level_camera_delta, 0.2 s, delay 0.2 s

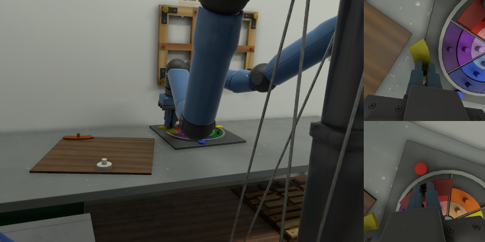R -20 330 1346, -31 92 24, 61 0 80, 10. L -34 332 1194, -9 98 18, 89 0 45, 10. Base. Camera 409, 1 26 97, 100 -4 0

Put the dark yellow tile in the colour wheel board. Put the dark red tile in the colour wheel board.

R499498497500500500490 L499499497500500500490 B508493500
